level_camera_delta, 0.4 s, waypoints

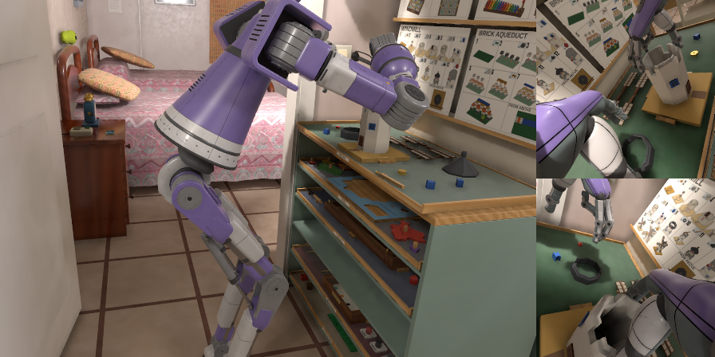R 380 255 1436, 1 100 0, 47 0 88, 92, tips 15 -6 124, 23 102 125, 6 101 125, -10 43 56. L 279 242 1632, -1 100 1, -94 -1 33, 95, tips 15 7 124, 24 -101 125, 6 -103 125, -10 -40 66. Base. Camera 1235, 2 35 94, 100 -5 0

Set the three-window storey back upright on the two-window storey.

R500486500500500500504t500497500i500503500m500503500r500500500 L510545520509458505462t500479501i500521500m500520500r500499500 B500500500
